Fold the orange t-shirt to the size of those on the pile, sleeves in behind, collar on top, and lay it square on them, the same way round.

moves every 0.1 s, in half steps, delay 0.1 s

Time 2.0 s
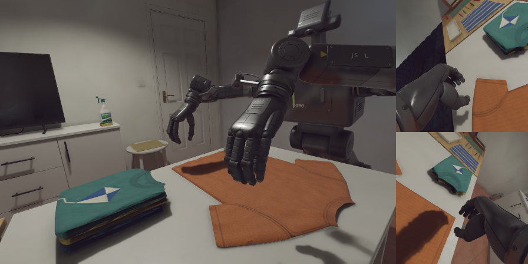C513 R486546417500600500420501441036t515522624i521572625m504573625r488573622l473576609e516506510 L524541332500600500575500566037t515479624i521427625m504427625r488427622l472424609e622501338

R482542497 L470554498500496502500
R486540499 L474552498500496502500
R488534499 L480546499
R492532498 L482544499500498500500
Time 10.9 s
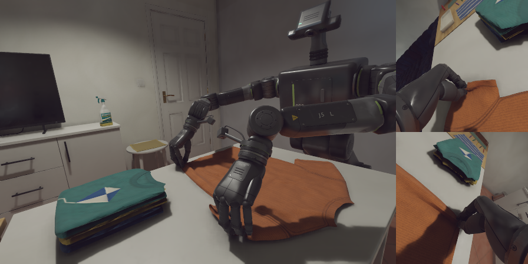C513 R483570418500600499420500440000t514540625i521551626m504550625r488547622l472549609e518517510 L517570333499600500571501570000t514459625i522450626m506449626r488453622l472451609e614516345

R504488504498500504500 L506460504498500502500
R506484504 L510456507496500504500
R506482504498502504500 L515452509496500506500
R508482504496500504500 L519450511
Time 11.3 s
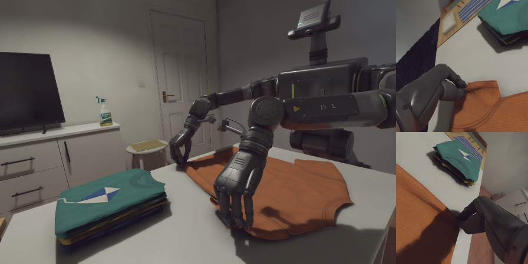C513 R483568418498600499420498440000t514540625i521551626m504550625r488547622l472549609e518517512 L518563334498600498571503570000t514459625i522450626m506449626r488453622l472451609e616512342

R508482506496500506500 L523452515498500504500
R510482507496500506500 L527452518496500504500e523476483
R512482507496500506500 L533450522496500506500
R514484507496500504500 L540454526496500504500
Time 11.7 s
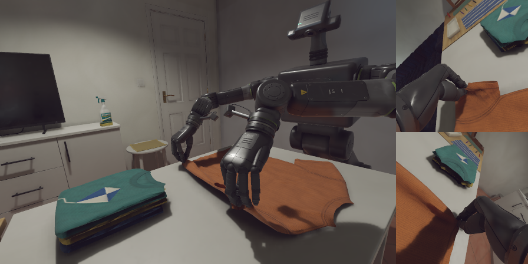C513 R484565419494600496420493441000t514540625i521551626m504550625r488547622l472549609e518516515 L522554337495600496571507570000t514459625i522450626m506449626r488453622l472451609e621508339

R515484509496500504500 L542458530496500504500
R515486511496500504500 L544462531496500504500
R517488511496500506500 L546466531496500504500
R517490511 L548472533496500504500
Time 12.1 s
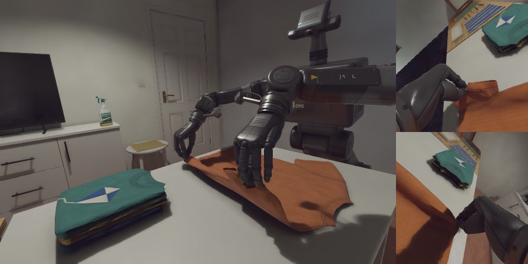C513 R487563421491599493420489441000t514540625i521551626m504550625r488547622l472549609e519516518 L530546342491599493571511570000t514459625i522450626m506449626r488453622l472451609e627506335

R517490511496500504500 L546478533498500504500e525490488
R515492509496500504500 L544484531498500504500e525490488
R515494509496500504500 L542488530498500504500
R515496509498500504500 L538492526
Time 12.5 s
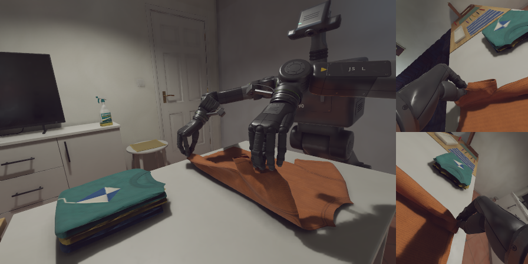C513 R489561422488599491421485441000t514540625i521551626m504550625r488547622l472549609e520515521 L538542349488599491570515570000t514459625i522450626m506449626r488453622l472451609e632504333

R512496507 L533494522498500502500
R508496506498500502500 L525496517498500502500
R504498504
hold
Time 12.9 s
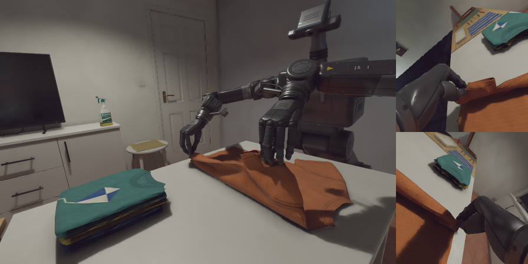C513 R491561424486599490421483441000t514540625i521551626m504550625r488547622l472549609e520516523 L543541352486598490570517570000t514459625i522450626m506449626r488453622l472451609e635505332

hold
hold
hold
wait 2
R506492500500500502500 L513494509
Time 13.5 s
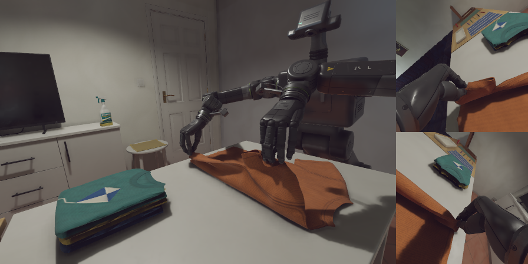C513 R491561424486599490421483442000t514540625i521551626m504550625r488547622l472549609e520516523 L543541353486599490570517569000t514459625i522450626m506449626r488453622l472451609e635505332

R508490502 L523490519498502502500
R512490505498500504500 L533492524498502504500
R513494509496500504500 L538500526496500504500
R517498509496500504500 L542508528498500504500
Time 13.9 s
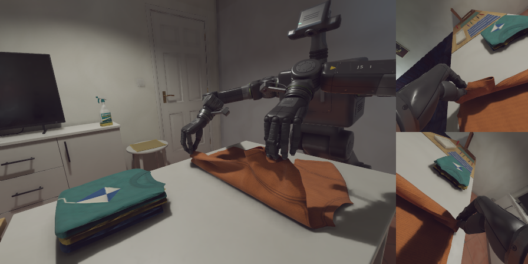C513 R492560425484598489421481442000t514540625i521551626m504550625r488547622l472549609e521515524 L548540356485598489570519569000t514459625i522450626m506449626r488453622l472451609e636504331

R517500509496500504500 L544510531496500504500e514504495
R517502511498500504500 L548516531496500504500e516504495
R515504511496500506500 L548520533496500504500
R517506511496500506500 L548526533498500504500
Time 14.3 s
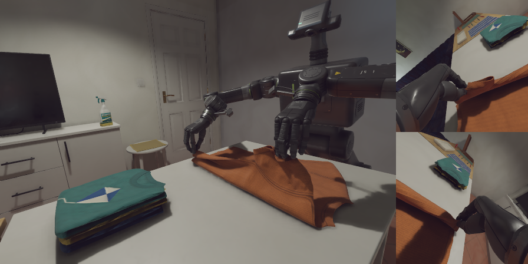C513 R495560427481597487422477442000t514540625i521551626m504550625r488547622l472549609e522516527 L557544363481597486569523568000t513459625i522450626m506449626r488453622l472451609e640506330

R517508509496500506500 L544530533496500506500
R515508509496500504500 L542536530
R513508509496500504500 L538540526496500504500
R513510509496500504500 L533542522496500504500
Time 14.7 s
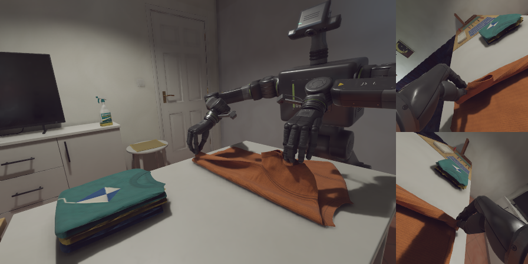C513 R498562428478596484422473443000t514540625i521551626m504550625r488547622l472549609e523517529 L564549368479596484569526568000t513459625i522450626m506449626r488453622l472451609e641510330

R510510507496500506500 L529544520496500504500e502528502
R508512506496500506500 L523544517496500504500e500524504
R508512504 L519542513496500504500e500524504
R506510504498500504500 L515540509496500504500e502526504
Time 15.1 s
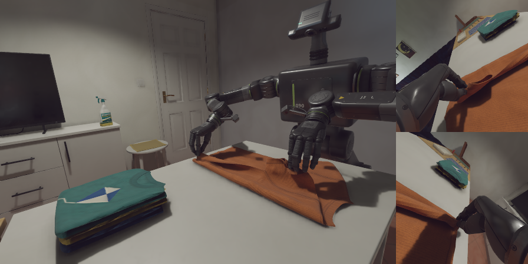C513 R499565429475595482424469443000t514540625i521551626m504550625r488547622l472549609e524519531 L569559372475595481568531567000t513459625i522450626m506449626r488453622l472451609e641517331

R504510502498500504500 L510536505498500504500e502526504
R504506498496500504500e510534505 L506532504498500504500e502522504
R502504500e520558507 L504526502
Re520552507 L504516502498500502500
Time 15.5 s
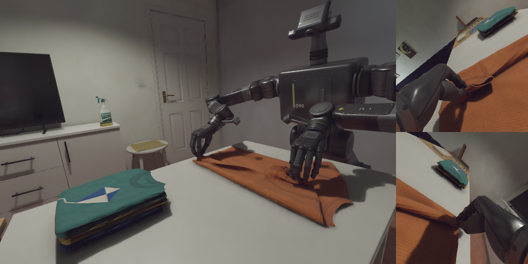C513 R500566429473594480425466444000t514540625i521551626m504550625r488547622l472549609e526525532 L570566373473594480567533566000t513459625i522450626m506449626r488453622l472451609e642521332

R500500504
hold
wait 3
L500498500
L500500500
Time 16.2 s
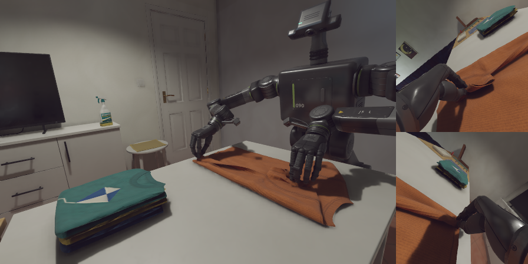C513 R500567430473594480424466444000t514540625i521551626m504550625r488547622l472549609e528528533 L570567373473594480567534566000t513459625i522450626m506449626r488453622l472451609e642522332

hold
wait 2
R500496500 L500490500
R498494498 L498484498
R496492496 L496478496
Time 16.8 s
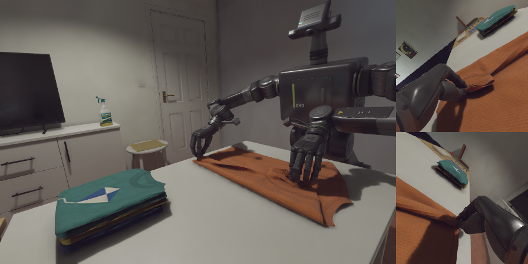C513 R499567430473594480424466444000t514540625i521551626m504550625r488547622l472549609e528528533 L570566373473594480567534566000t513459625i522450626m506449626r488453622l472451609e642521332

R496490494 L494476492
R494490494 L489476491
R492492492 L487482489
R489494491 L485488489
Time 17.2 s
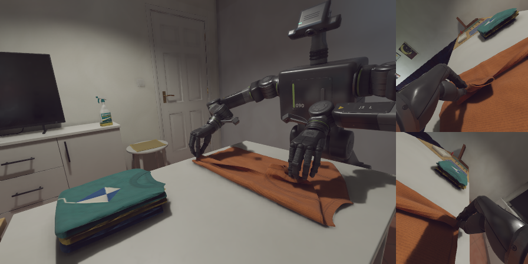C513 R498565429473594480424466444000t514540625i521551626m504550625r488547622l472549609e527527532 L568562371473594480567534566000t513459625i522450626m506449626r488453622l472451609e642519332

R489496491 L485496489
R492498492 L487502489
R494500494498500502500 L489508491
R496502494 L492514492
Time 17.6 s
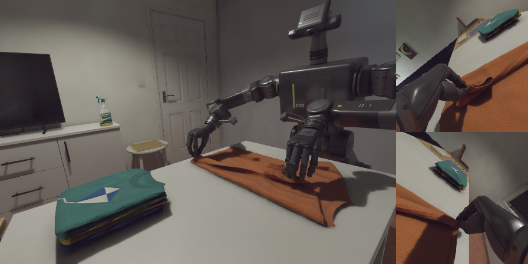C513 R496565427473594480424466444000t514540625i521551626m504550625r488547622l472549609e526528530 L565562369473594480567534566000t513459625i522450626m506449626r488453622l472451609e642519331

R496504496 L494516494
R498504498 L498518498e498504500
R500502500 L500516498
hold
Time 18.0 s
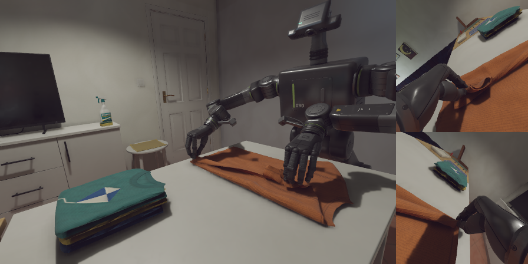C513 R495566426472594479425465444000t514540625i521551626m504550625r488547622l472549609e526529530 L564566368473594480567534566000t513459625i522450626m506449626r488453622l472451609e642520332

hold
hold
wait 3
L500486500502498500500
R500496500502500498500 L498472498
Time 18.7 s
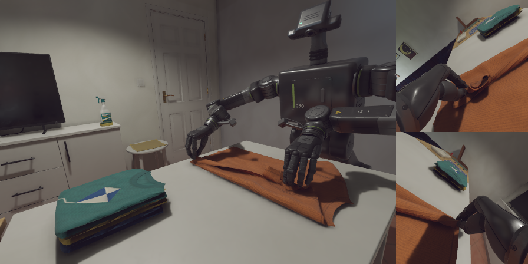C513 R495566426472594479425465444000t514540625i521551626m504550625r488547622l472549609e526529530 L564566368473594480567534566000t513459625i522450626m506449626r488453622l472451609e642520332

L494458494502500498500
R500494498 L490454493502500496500
R500494498502500498500 L485448489504500496500e496464496
R498492498 L483446487504500496500e496460496
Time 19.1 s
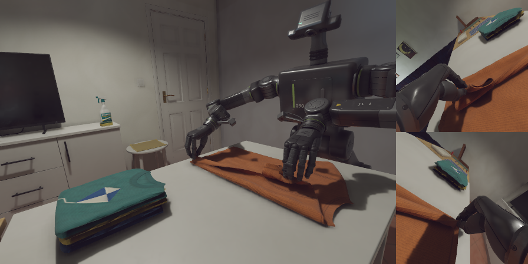C513 R495566426473594480424467444000t514540625i521551626m504550625r488547622l472549609e526528529 L562560367474595481567532567000t513459625i522450626m506449626r488453622l472451609e641517331

R498492498502500498500 L479442481504500496500
R500492498502500496500 L475444479504500494500
R500492498 L469448476504500494500
R500492498502500496500 L464454474504500494500
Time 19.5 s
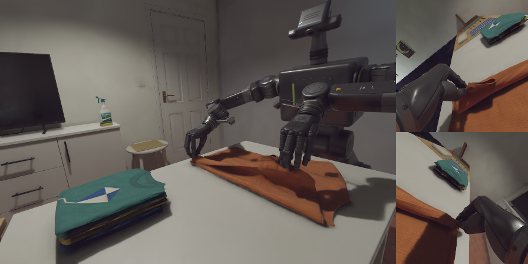C513 R494565426475595482424469443000t514540625i521551626m504550625r488547622l472549609e525527528 L557549363478596484568527568000t513459625i522450626m506449626r488453622l472451609e640508330

R500492498 L464460472504500496500
R498490498502500498500 L462466472504500496500
R498492498502500498500 L464476472504500496500
R500492498504500498500 L464484472504500496500e484484505
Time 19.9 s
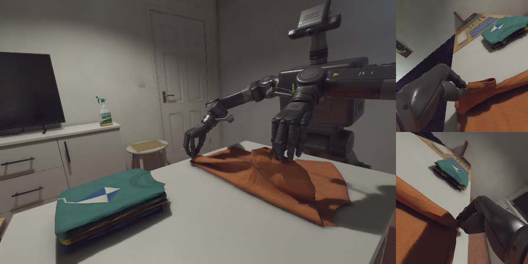C513 R493564425477596483423471443000t514540625i521551626m504550625r488547622l472549609e525526527 L550542358482597487569522569000t513459625i522450626m506449626r488453622l472451609e637505331

R500494498502500498500 L469490476504500496500
R500494500502500498500 L473496478504500496500
R500494500 L477498481
R500494500502502498500 L483500485502500498500
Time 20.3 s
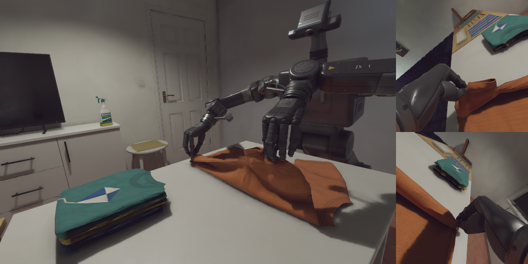C513 R493563425479596484423473442000t514540625i521551626m504550625r488547622l472549609e524526527 L544540354485598489570518569000t513459625i522450626m506449626r488453622l472451609e635503332

L492500492
L498498496
hold
L502498500
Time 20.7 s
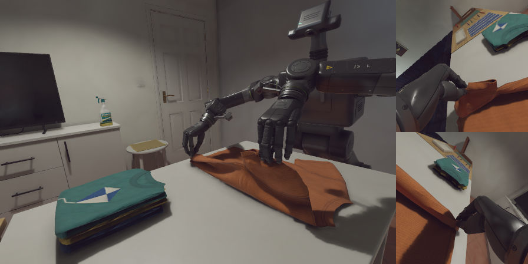C513 R493563425479597485422475443000t514540625i521551626m504550625r488547622l472549609e524526526 L542541352486598490570517570000t513459625i522450626m506449626r488453622l472451609e634503332

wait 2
L496498496
L489500491
L483502487
L481506485
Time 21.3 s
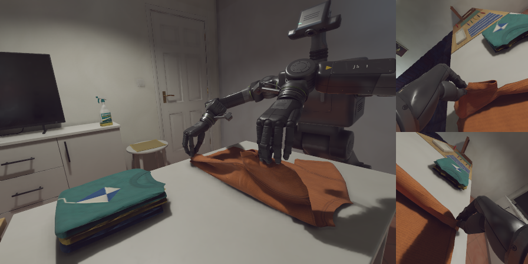C513 R493563425479597485422475443000t514540625i521551626m504550625r488547622l472549609e524526526 L540541350486599490570517570000t513459625i522450626m506449626r488453622l472451609e633504333

L485508487
L492508492
L502504502
L513502509
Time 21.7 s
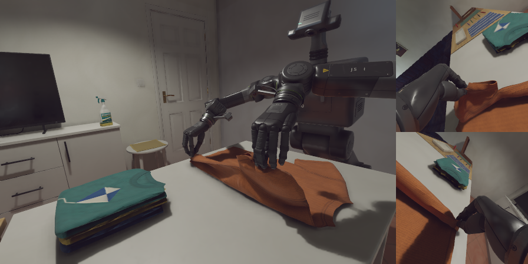C513 R493563425479597485422475443000t514540625i521551626m504550625r488547622l472549609e524526526 L537543348486598490570517570000t513459625i522450626m506449626r488453622l472451609e632505333

L527502518498500500500
R504498502 L533502522498500502500
R504500502498500502500 L535502524496500502500e516498493
L533502520496500504500
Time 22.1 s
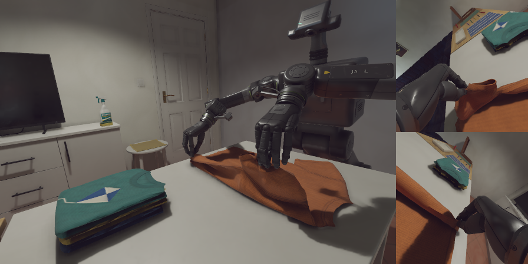C513 R493563425479597485422475443000t514540625i521551626m504550625r488547622l472549609e524526526 L542544352485598489570518569000t513459625i522450626m506449626r488453622l472451609e635505332

R504502502498500502500 L531502522
R504500502498500502500 L533504524498500504500
R504502502 L535508524496500504500
R504500500498498502500 L538512526496500506500
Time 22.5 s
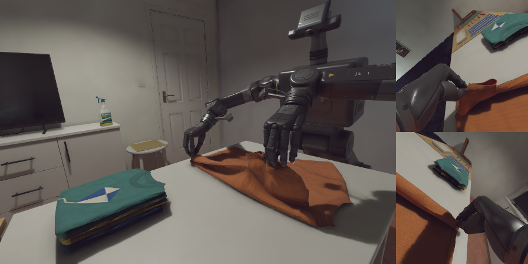C513 R493564425478596484422473443000t514540625i521551626m504550625r488547622l472549609e525527527 L548544356483598487569522569000t513459625i522450626m506449626r488453622l472451609e637506331

R504502502498498504500 L538516526496500506500
R506502502 L538520526496500506500
R506504502498500502500 L535524524496500504500e510512497
R504502502498500502500 L533528524496500504500e506512500
